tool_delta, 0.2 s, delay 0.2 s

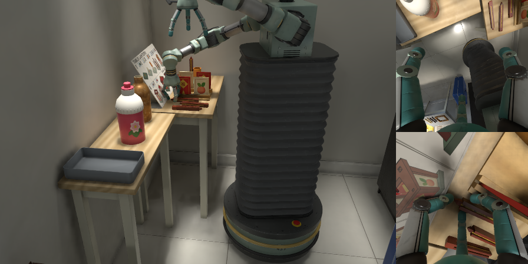R -154 704 1845, 2 99 14, 99 0 -15, 37, tips 0 -27 147, 23 13 146, -23 13 146. L -45 262 1468, 0 100 0, -2 0 100, 142, tips 0 82 147, 71 -41 147, -71 -41 147. Base. Camera 1465, -1 45 89, 100 2 0

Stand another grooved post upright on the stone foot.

R499500500500500500495t500500500i496498501m504498501 L500500500500500500500 B500500500
